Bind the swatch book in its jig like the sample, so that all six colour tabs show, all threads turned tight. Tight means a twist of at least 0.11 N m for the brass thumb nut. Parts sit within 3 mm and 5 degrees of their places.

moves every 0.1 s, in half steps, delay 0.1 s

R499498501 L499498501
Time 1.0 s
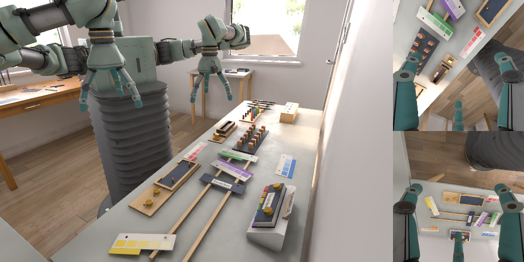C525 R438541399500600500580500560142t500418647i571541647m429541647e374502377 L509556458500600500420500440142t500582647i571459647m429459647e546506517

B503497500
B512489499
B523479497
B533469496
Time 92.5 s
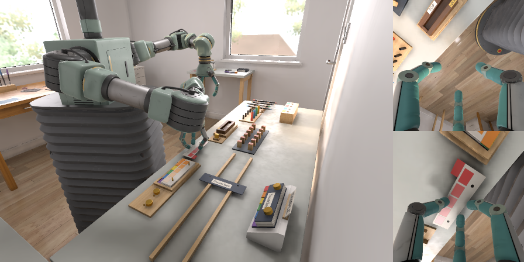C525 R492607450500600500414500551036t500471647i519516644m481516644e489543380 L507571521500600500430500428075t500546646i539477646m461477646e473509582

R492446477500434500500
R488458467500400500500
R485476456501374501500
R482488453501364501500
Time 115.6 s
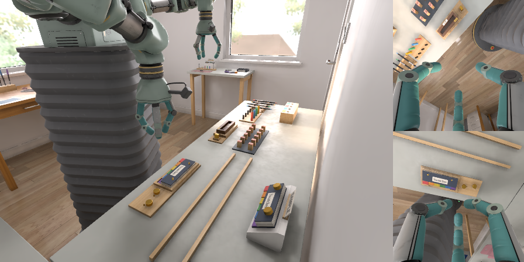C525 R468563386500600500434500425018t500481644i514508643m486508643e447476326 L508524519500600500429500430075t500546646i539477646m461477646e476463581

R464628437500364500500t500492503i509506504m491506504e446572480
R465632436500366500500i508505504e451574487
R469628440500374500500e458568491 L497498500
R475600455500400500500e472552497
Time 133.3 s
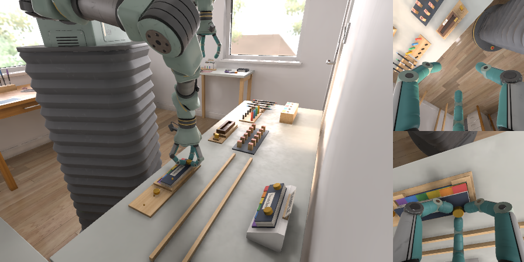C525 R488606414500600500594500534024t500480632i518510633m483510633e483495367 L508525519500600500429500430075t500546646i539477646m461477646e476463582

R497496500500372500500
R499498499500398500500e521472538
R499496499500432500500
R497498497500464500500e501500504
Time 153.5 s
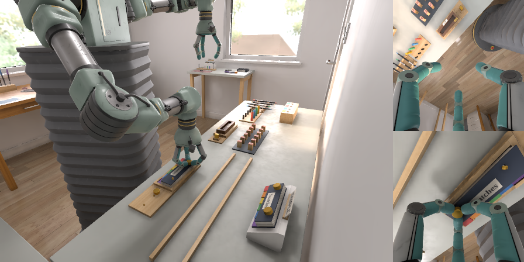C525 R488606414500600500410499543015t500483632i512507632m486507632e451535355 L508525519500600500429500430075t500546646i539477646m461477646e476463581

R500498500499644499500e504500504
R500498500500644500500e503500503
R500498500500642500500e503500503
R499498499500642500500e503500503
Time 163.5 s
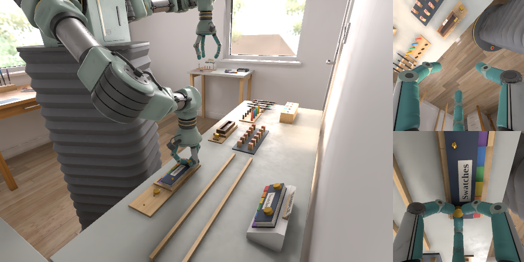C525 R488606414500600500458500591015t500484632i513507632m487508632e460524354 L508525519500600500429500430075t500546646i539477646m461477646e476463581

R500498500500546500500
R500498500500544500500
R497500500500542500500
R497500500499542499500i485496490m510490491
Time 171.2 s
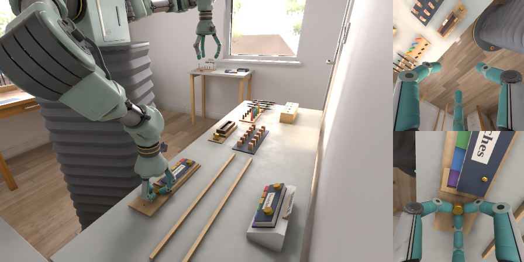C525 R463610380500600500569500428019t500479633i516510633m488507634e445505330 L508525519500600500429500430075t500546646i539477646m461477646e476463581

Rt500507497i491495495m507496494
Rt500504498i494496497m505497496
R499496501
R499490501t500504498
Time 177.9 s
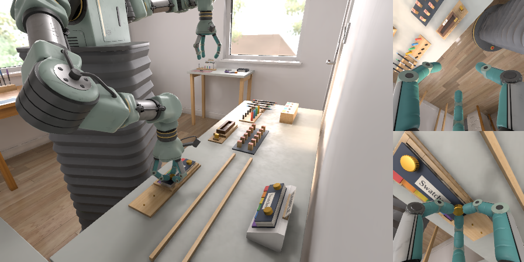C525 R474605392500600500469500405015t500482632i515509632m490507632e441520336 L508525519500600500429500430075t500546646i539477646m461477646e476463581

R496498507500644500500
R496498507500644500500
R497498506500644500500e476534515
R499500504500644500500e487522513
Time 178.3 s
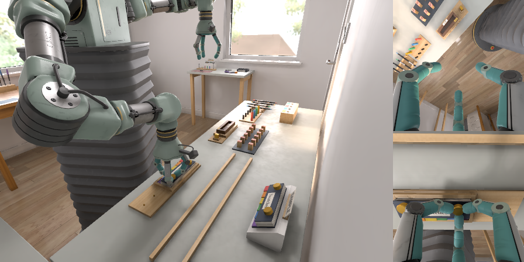C525 R474605393500600500408501460015t500482632i515508632m491507632e435527337 L508525519500600500429500430075t500546646i539477646m461477646e476463581

R499500504500644500500i490493493m502497499e498510510
R500498503500644500500e504506507
R500498503500646500500e506504506
R500498503500646500500e506504506
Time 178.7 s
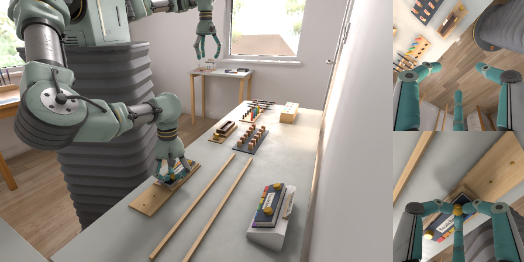C525 R475605394501600500409501542015t500481632i514508632m490506632e433530339 L508525519500600500429500430075t500546646i539477646m461477646e476463581

R500498500500646500500e504502504
R500498500500644500500e503504506
R499500499500644500500e501504504
R499500499500644500500e500504503
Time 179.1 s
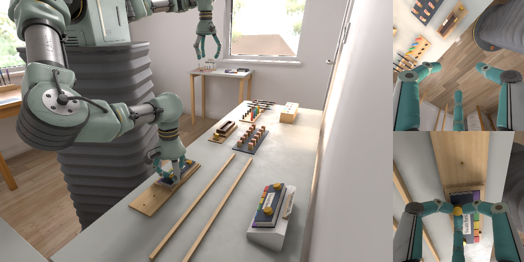C525 R476605394501600500471500596015t500481632i513508632m490506632e434530339 L509525519500600500429500430075t500546646i539477646m461477646e476463581

R497498497500644500500e500502503
R497498497501640501500e499502501
R497498497500620500500e499502501
R496500499500592500500e500502500
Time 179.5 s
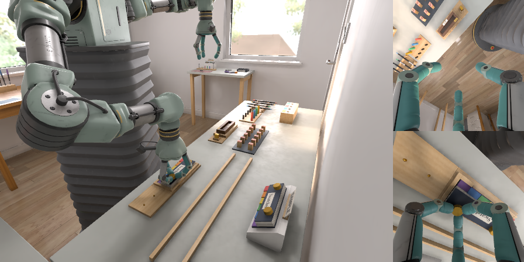C525 R476605393500600500551500586015t500481632i513508632m489506632e433530339 L508524519500600500429500430075t500546646i539477646m461477646e476463581

R496500499500554500500
hold
R494498500
hold
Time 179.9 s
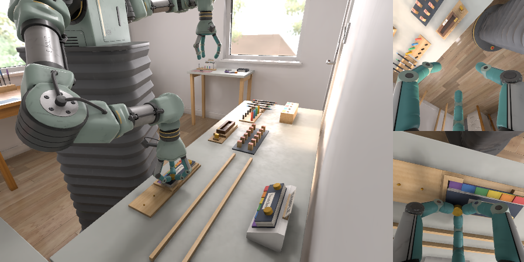C525 R476605393501600500575500566015t500482632i513508632m489506633e433530339 L508525519500600500429500430075t500546646i539477646m461477646e476463581

hold
Rt500506496i495494495m503498498
R494496500t500502499i498498499m501499500
Rt500499500i501500500m499500500
R493496501t500497500i502501500m498501500
R493498501t500496500i503501500m497502500
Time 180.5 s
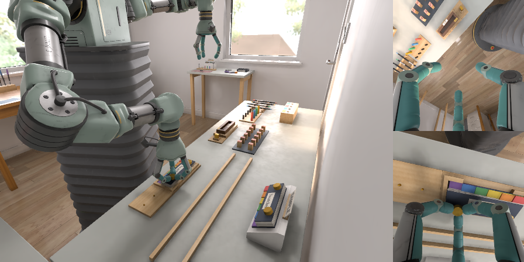C525 R476605393501600500575500566016t500481632i513509632m488506633e433530339 L508525519500600500429500430075t500546646i539477646m461477646e476463581

hold
R494498500t500501500i502501500
R494498500500498500500t500502500
R496498499500480500500m501499499
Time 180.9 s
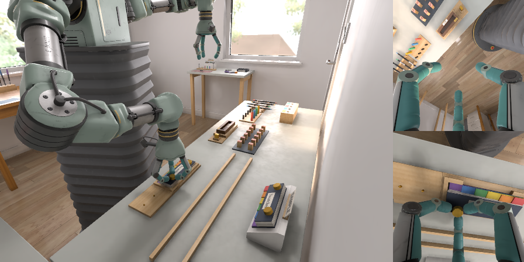C525 R475605393500600500576500566023t500478632i516510632m485508633e433530339 L508525519500600500429500430075t500546646i539477646m461477646e476463581

R496498499500454500500
R497498500500418500500
R497498500500388500500e535466490
R499498501500368500500m502499499
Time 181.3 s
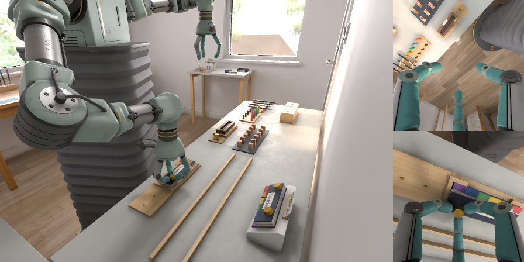C525 R475605393500600500559500581022t500480632i516510632m484508633e434529338 L508525519500600500429500430075t500546646i539477646m461477646e476463581

R497498500500360500500
R497498500500358500500m503499499
R499498499500356500500
R499498499500358500500m503500499e541458499
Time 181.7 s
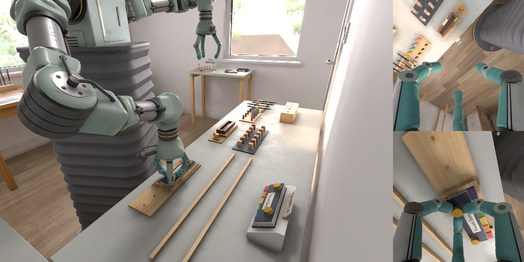C525 R475605393500600500483500599022t500480632i516510632m485507633e440522337 L508525519500600500429500430075t500546646i539477646m461477646e476463581

R499498499500358500500
R499496499500358500500m502500499
R499498499500358500500
R497498500500358500500e544460507
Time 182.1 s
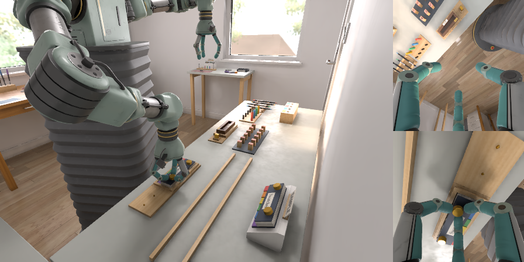C525 R475605393501600500415501553021t500480632i516510632m486508632e447515336 L508524519500600500429500430075t500546646i539477646m461477646e476463581

R497498500500358500500
R499496499499356501500
R499496499499358501500m499500500
R500498500500358500500e551456520
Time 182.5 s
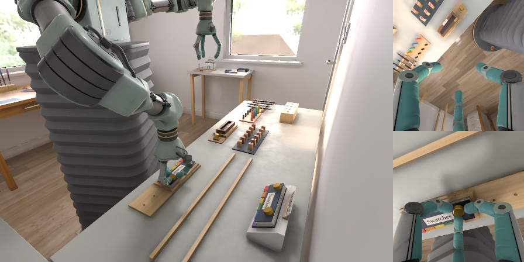C525 R475605393501600500404500471021t500480632i516510632m487507632e454509338 L508525519500600500429500430075t500546646i539477646m461477646e476463581

R499498501500358500500
R500498500500360500500m499501501
R499496499499362501500
R499496499500364503500e532472522
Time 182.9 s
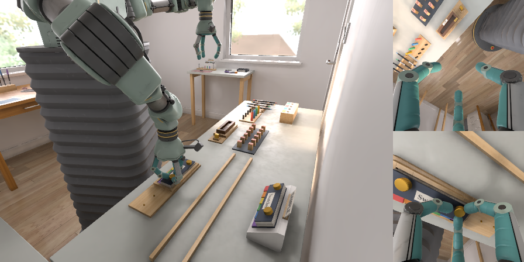C525 R475605393501600500458500409022t500480632i517511632m485508632e462501341 L508525519500600500429500430075t500546646i539477646m461477646e476463581

R497498500500364503500m501500500e518484513
R497498500501364501500e504498504
R497498500500364500500e501500501
R499498499500364500500e500502500
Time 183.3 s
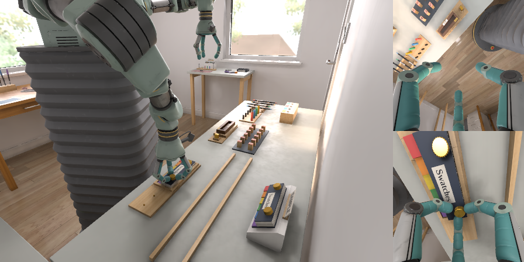C525 R475605393500600500536500407022t500480632i517511632m485508633e466498344 L509524519500600500429500430075t500546646i539477646m461477646e476463581

R497498500500364500500e500502500
R500498500500364500500m502500499e503500503
R499498501500364500500e504498504
R499498501500364500500e504498504
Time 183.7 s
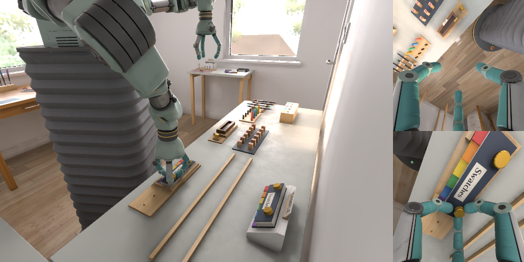C525 R475605393500600500592500462022t500480632i516511632m485508633e466498343 L508525519500600500429500430075t500546646i539477646m461477646e476463581

R497498500500364500500e503500503
R497498500500362500500
R497498500500360500500m502499499e535470527
R499496501499370501500
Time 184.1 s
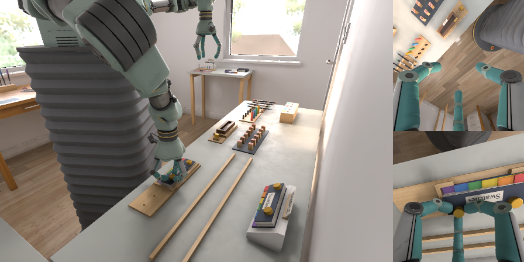C525 R475606393501600500592499540022t500480632i516511632m485508633e466497344 L508525519500600500429500430075t500546646i539477646m461477646e476463581

R499498501499394501500m503499498
R497498500499428501500e528480529
R497498500500462500500
hold
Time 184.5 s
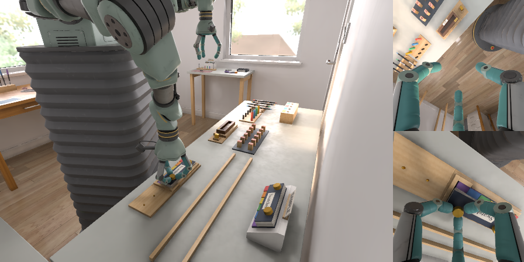C525 R475605393500600500547500588022t500480632i516511632m485508632e473491350 L509525519500600500429500430075t500546646i539477646m461477646e476463581

R496498499500496500500m502500499
hold
hold
R497498500500502500500t500505501i497497501m501500500
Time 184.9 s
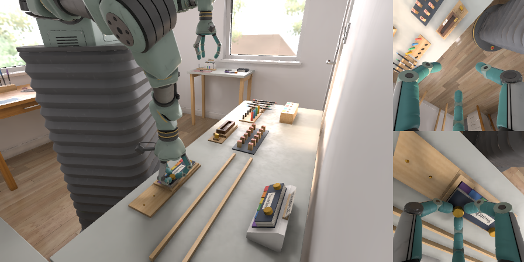C525 R475605393500600500541500591022t500480632i516511632m486508632e474491350 L508525519500600500429500430075t500546646i539477646m461477646e476463582

R497498500500508500500m500500501
R497500500500524500500i497497500m500500501
R497500500500544500500t500499500i496497500
R499500501500580500500t500501498i498499498m503498498e464536469
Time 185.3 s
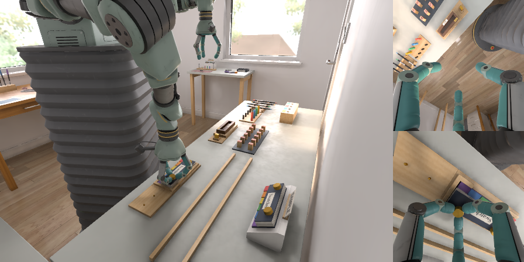C525 R475606393500600500548500588018t500483633i514508633m485509633e473491350 L508525519500600500429500430075t500546646i539477646m461477646e476463582

R497500500500610500500t500504497i496498497m506496496e442552453
R497500497500632500500t500507496i493497495m509494494
R497500497500640500500t500506497i494498497m508495495
R496498499499642499500i493497496m508494494
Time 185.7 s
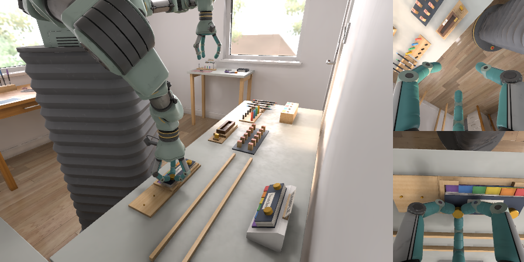C525 R475606393499600500591500542015t500484632i513507632m486509632e465499343 L508525519500600500429500430075t500546646i539477646m461477646e476463582

R497498500499642499500t500505497
R497498500499640499500e461538485
R497500500500638500500
R496498501499638499500
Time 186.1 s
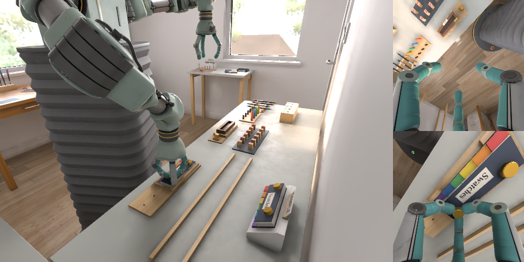C525 R475606393499600500592500460015t500484632i513507632m486509632e457507339 L508525519500600500429500430075t500546646i539477646m461477646e476463582

R496498501499640499500
R496498501499642499500
R496498501500642497500
R496500501500642497500
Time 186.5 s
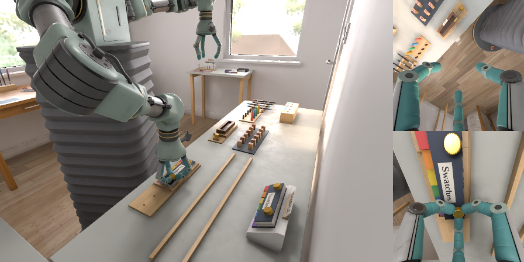C525 R475606393499600500532500405015t500484632i513507632m486508632e450513337 L508525519500600500429500430075t500546646i539477646m461477646e476463581

R496498501499642499500
R496498501500642500500
R496498501500642500500i492498496m507493495
R496500501500642500500
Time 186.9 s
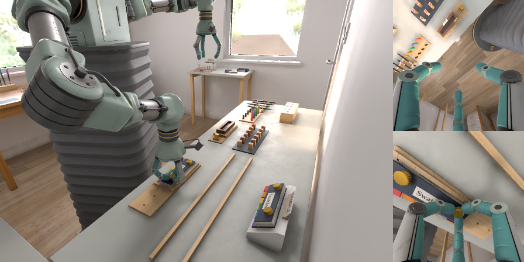C525 R475606393500600500451500413015t500484632i514507632m487508632e443520337 L508525519500600500429500430075t500546646i539477646m461477646e476463581

R497500503499642499500
R496498504499642499500
R496498504499642499500
R497498503500642500500e474532514
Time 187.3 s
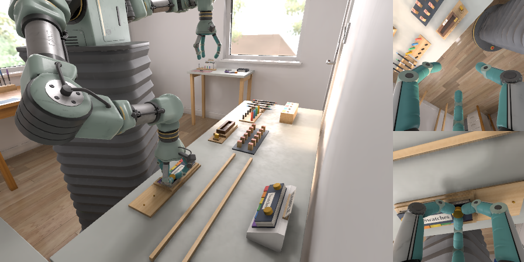C525 R475606392500600500402500479015t500484632i513507632m486507632e436526338 L508525519500600500429500430075t500546646i539477646m461477646e476463581

R497500503500642500500e487522510
R497498503499642499500e497510506
R497498503499642499500e501504504
R497498503499642499500e503502503
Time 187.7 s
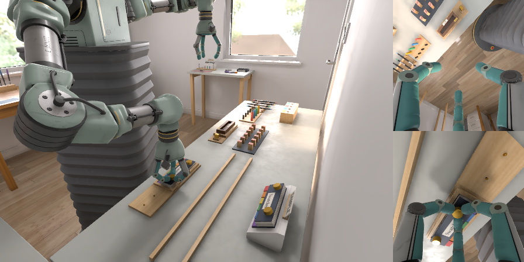C525 R475606393500600500419500559015t500484632i513507632m486507632e432530339 L508525519500600500429500430075t500546646i539477646m461477646e476463581

R499498501500642500500e503502503
R499498501500642500500e503502503
R499498501500644500500e503500503
R499498501499644499500e503500503
